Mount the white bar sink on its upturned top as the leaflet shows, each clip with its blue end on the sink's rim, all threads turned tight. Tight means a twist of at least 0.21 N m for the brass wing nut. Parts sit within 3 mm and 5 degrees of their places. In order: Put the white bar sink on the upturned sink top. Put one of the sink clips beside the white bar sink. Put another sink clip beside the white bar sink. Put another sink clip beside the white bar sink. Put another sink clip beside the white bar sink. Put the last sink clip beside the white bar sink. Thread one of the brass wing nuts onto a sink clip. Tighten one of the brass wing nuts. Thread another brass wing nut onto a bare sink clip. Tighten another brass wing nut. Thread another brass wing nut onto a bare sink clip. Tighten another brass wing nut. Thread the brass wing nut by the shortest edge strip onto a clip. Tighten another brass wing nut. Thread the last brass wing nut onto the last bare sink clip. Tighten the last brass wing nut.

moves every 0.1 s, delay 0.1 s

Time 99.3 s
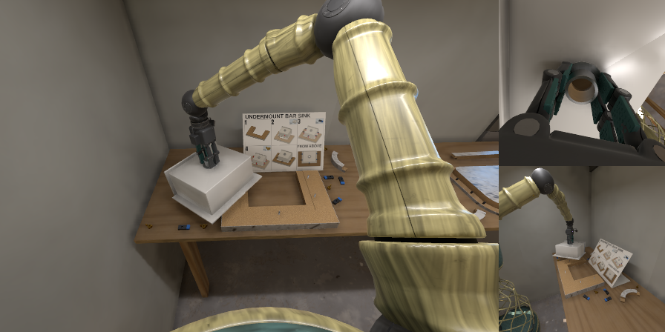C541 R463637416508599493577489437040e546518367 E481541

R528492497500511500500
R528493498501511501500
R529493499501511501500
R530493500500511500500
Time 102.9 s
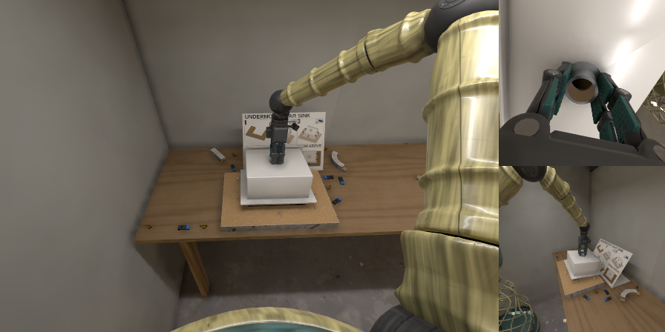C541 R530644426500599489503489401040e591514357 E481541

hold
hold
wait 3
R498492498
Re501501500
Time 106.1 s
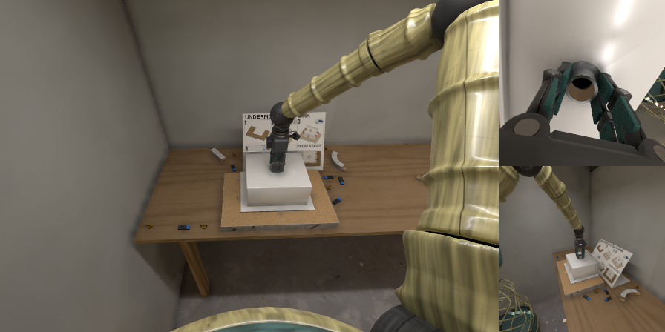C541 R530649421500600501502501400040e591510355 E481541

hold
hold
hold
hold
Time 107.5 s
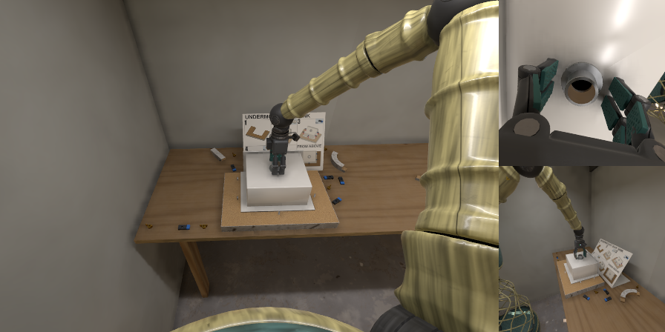C541 R530650422501600501502501400075e590511356 E481541

R499481500500498500500
R495474501500489501500
R490471505499478501470
R479471513499465501500
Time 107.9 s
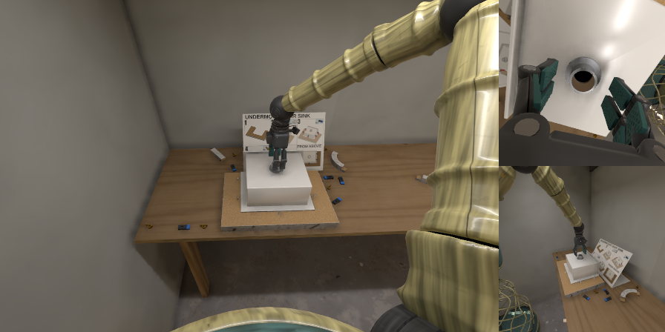C541 R529642422500600501514501401075e593508354 E481541

R468474521499455502500e503519511
R460477526498451502500e493524518
R457480529498451501500e481525523
R454487532498453501500
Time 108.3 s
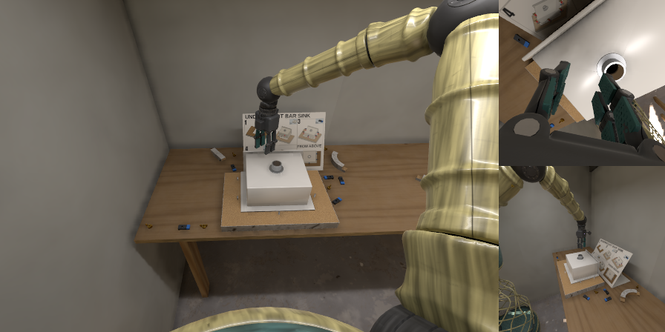C541 R515630432498600497573499432045e593515358 E481541

R451494534498456501500
R451505535498460501500
R452514536499465501500
R457525535499470501500
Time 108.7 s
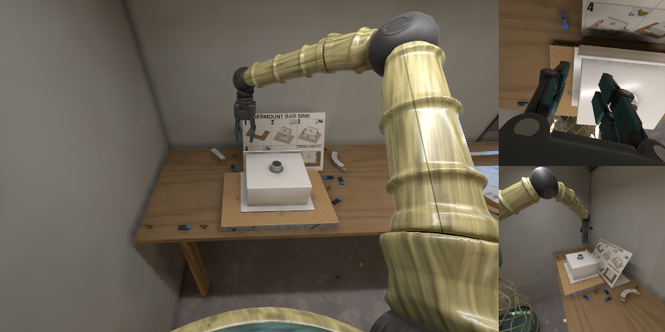C541 R495630447500600492599499489045e576527370 E481541

R462534533500475500500e451545520
R472545528500480500500
R482553522500483500500
R494558515501488500500
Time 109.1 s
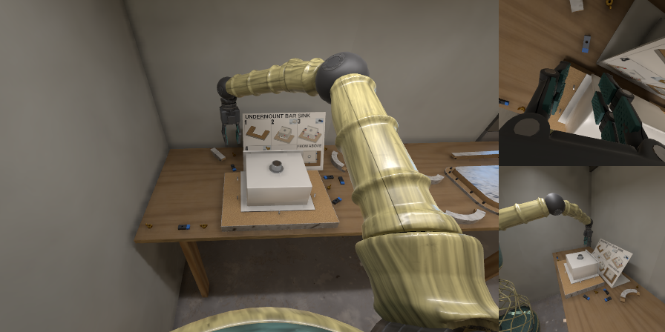C541 R480645461503599490597500525045e555546379 E481541

R502559510502492500500
R504554507501495500500e493537505
R501547505
R499536504501499500500
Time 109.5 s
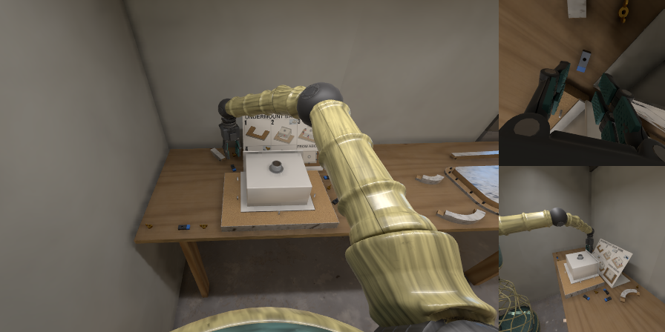C541 R480670465504599490593500536045e546564382 E481541

R497524503
R498512502
hold
hold
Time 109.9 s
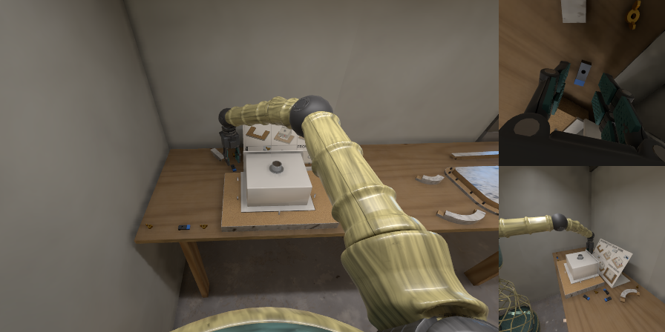C541 R480679466504600491593500537045e543573383 E481541

hold
R500506499500501500487
R500513499
R501517499500501500500
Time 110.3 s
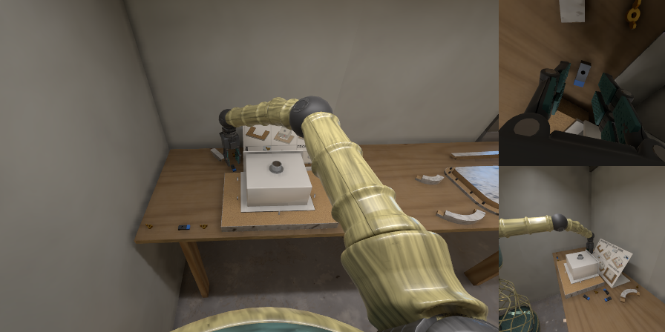C541 R480681466504600491593500536039e543573383 E481541

R501517500501501501500
R500515500
R500512499
R499507499
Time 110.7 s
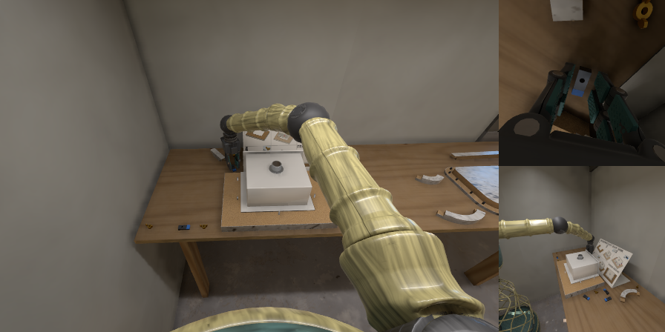C541 R480688466503600492594500535032e542578383 E481541

hold
hold
hold
hold
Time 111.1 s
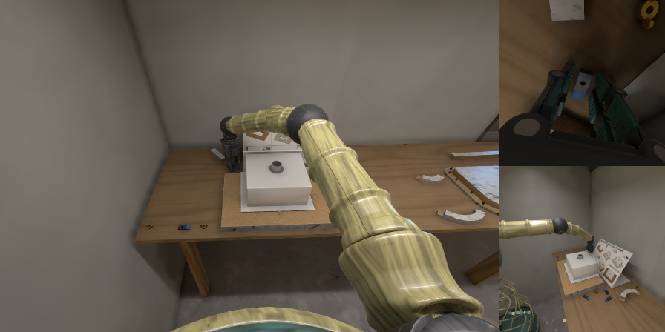C541 R480689466503600492594500535032e541579383 E481541

R500499500500500500468
hold
hold
hold
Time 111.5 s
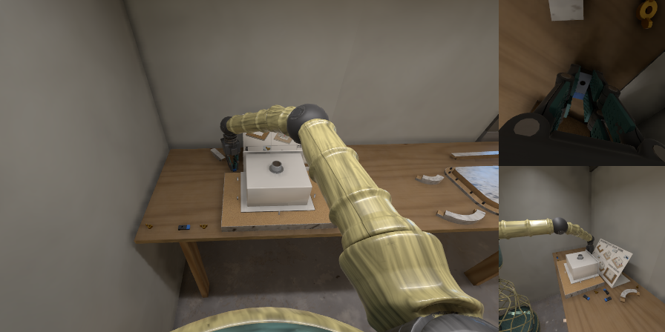C541 R480689466503600492594500535017e541579383 E481541

hold
hold
R500490500
R500479499
R501464499500501500500e511478500
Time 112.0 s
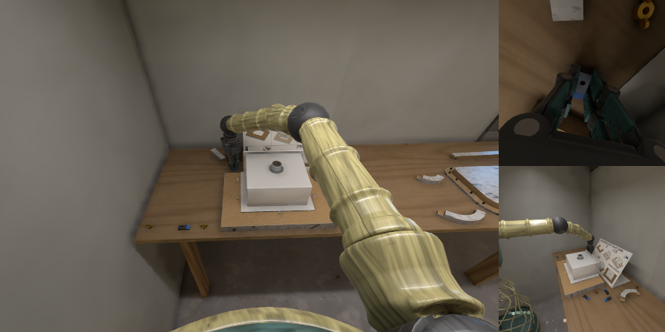C541 R480686466503600492594500535017e542578383 E481541

R502453498499502500500
R506442497499505500500
R510437496499508499500
R517437493499512499500e527458493
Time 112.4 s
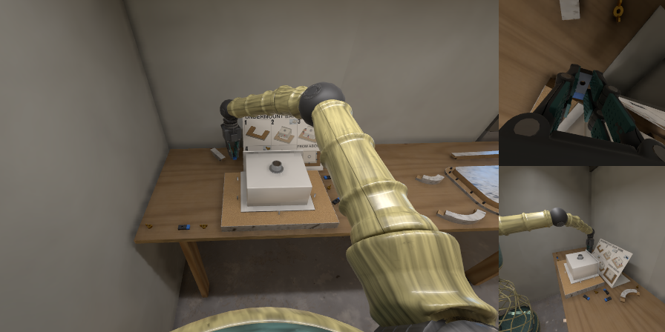C541 R482665465502600492595500530017e548564382 E481541

R524439491499516500500
R534445488498521501500
R542451485498526500500
R548459482498527500500
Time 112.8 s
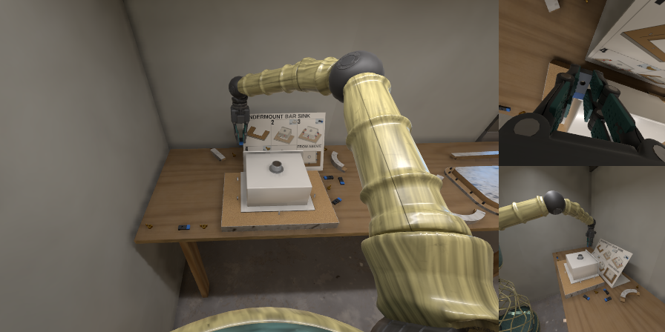C541 R494640461500600490600500503017e562545378 E481541

R553466480498527500500e555471479
R558476479497528500500
R561482480497530501500
R562487482498532501500
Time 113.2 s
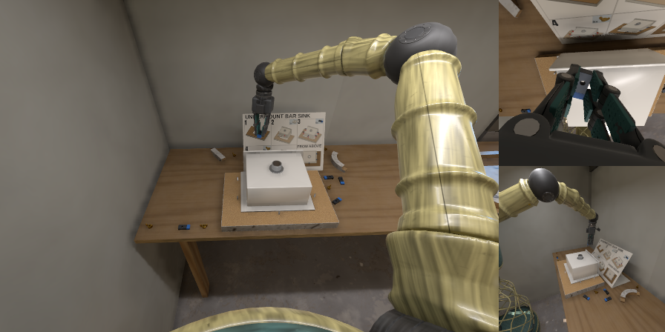C541 R517626452495599489592501462017e586531369 E481541

R563490482498534501500e556488470
R563495481498536501500e555493469
R563503482498537501500e552497468
R560516484498536501500e546503471
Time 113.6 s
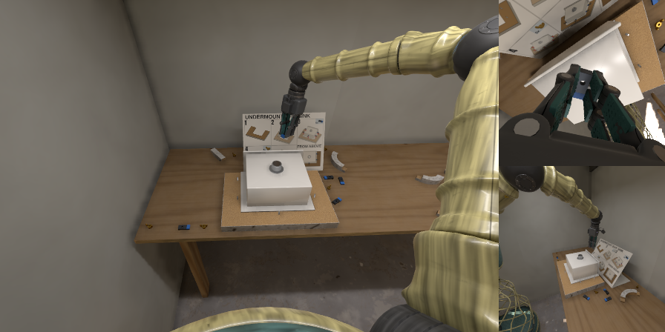C541 R545623444488599492561501421017e610526355 E481541

R554529486498534501500e539508476
R545542488499528501500e530513484
R535550491500522500500e521517492
R524551493500516500500
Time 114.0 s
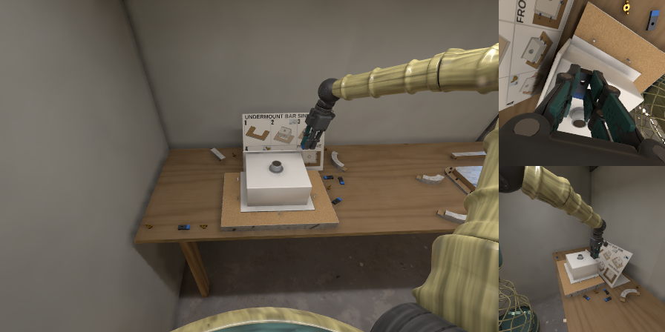C541 R567638438483598497518500402017e628529345 E481541

R515547496500510500500
R508536498500506500500
R505524498
R502511498501501500500
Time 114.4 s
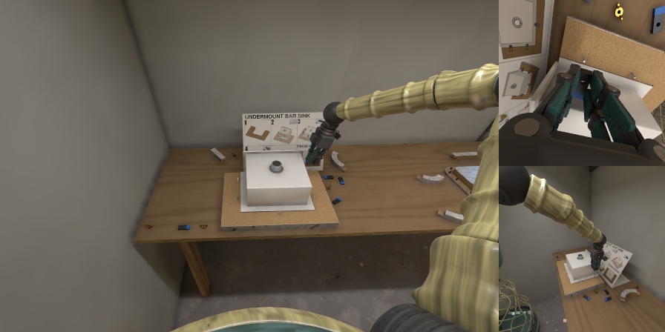C541 R573657436482598499504500400017e631536345 E481541

hold
hold
hold
hold
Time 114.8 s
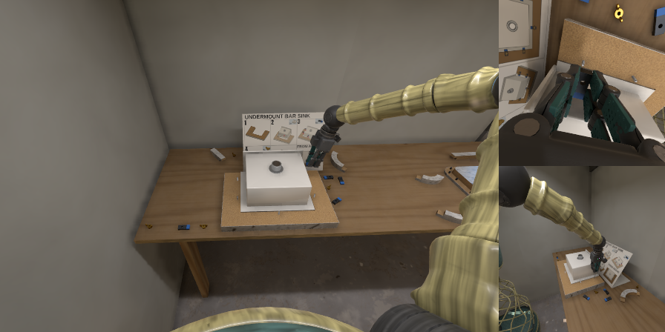C541 R574659436482598500503501400017e631537346 E481541

hold
R499499500
R498499500
hold
hold
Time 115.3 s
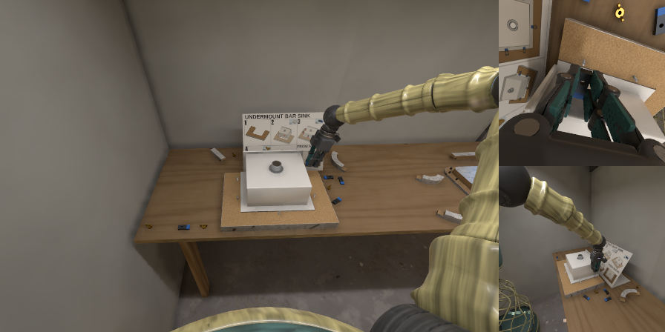C541 R573659436482598500504500400017e631537346 E481541

hold
R499507499
R498515499
R497523500500501499500e495511509
R496526500
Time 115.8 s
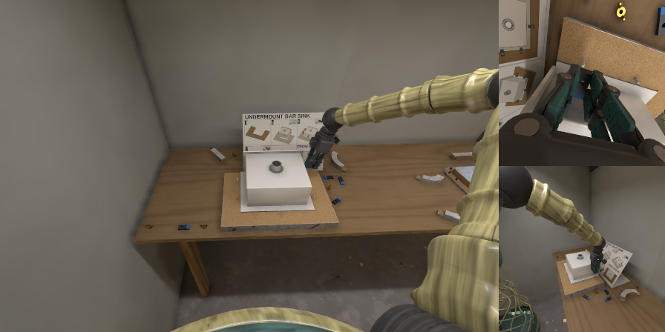C541 R573662436482598500504500400017e630538348 E481541

R497524499
R498518499500500500500
R498509499
hold
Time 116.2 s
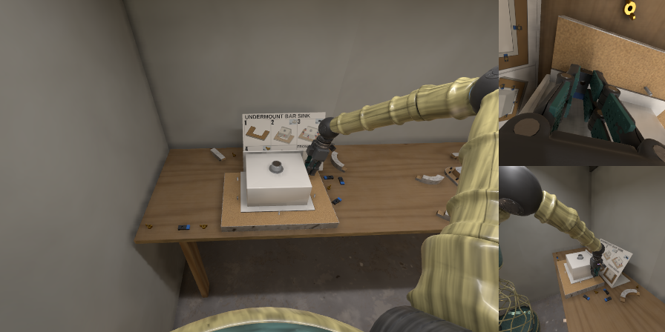C541 R572673436483599499503500400017e627543351 E481541

hold
hold
R500502499
R500506499
